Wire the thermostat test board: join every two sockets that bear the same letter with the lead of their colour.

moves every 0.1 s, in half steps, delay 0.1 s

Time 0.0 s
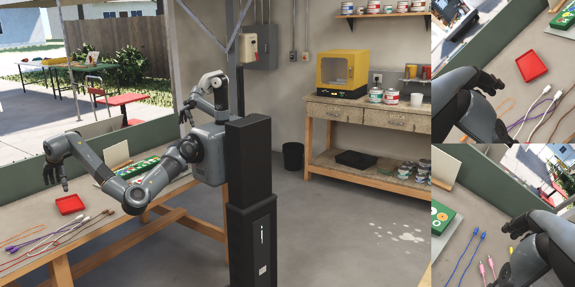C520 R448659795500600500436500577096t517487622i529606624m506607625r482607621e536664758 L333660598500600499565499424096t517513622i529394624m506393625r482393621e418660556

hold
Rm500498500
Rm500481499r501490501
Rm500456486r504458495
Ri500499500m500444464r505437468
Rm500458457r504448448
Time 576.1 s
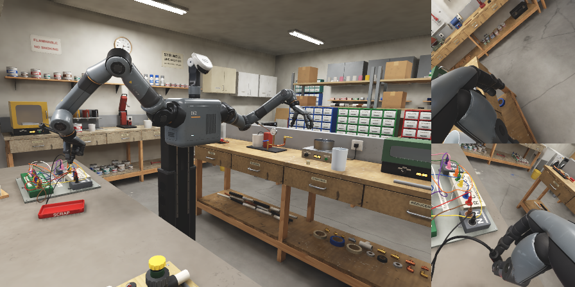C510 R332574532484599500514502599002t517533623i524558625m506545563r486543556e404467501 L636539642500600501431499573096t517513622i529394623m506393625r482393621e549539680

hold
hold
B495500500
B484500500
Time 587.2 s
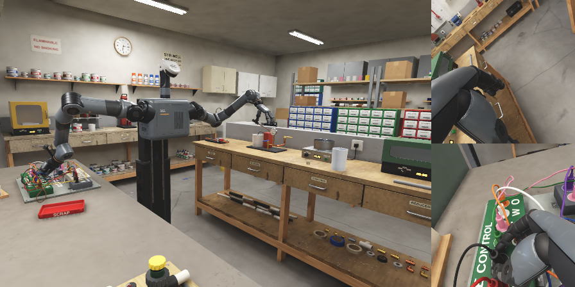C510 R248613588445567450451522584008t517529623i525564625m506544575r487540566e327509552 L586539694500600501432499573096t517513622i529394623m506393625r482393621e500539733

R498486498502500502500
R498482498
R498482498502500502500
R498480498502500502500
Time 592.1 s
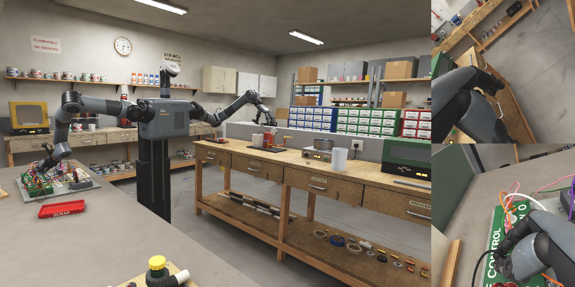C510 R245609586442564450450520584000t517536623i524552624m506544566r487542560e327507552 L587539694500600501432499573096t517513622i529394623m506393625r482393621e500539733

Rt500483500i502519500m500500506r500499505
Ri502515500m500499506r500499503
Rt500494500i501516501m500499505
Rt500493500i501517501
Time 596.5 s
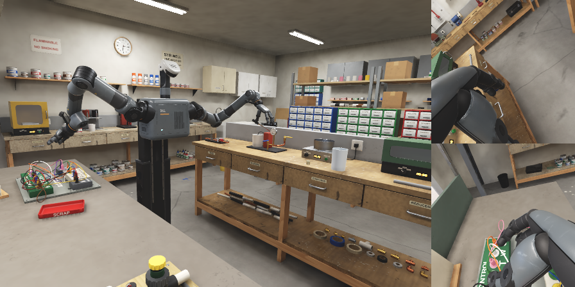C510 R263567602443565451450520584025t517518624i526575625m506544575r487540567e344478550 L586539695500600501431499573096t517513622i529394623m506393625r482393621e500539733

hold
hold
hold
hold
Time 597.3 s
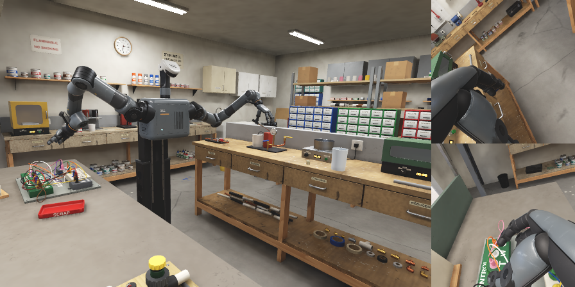C510 R263567602443565451450519584025t517518624i526575625m506544575r487540567e344478550 L586539694500600501432499573096t517513622i529394623m506393625r482393621e500539733

hold
hold
hold
hold
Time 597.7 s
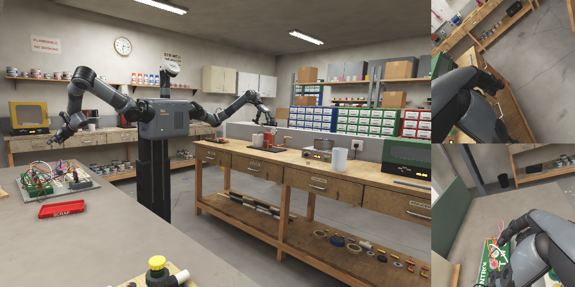C510 R263567602443565451450519584025t517518624i526575625m506544575r487540567e344478550 L586539694500600501432499573096t517513622i529394623m506393625r482393621e500539733

done
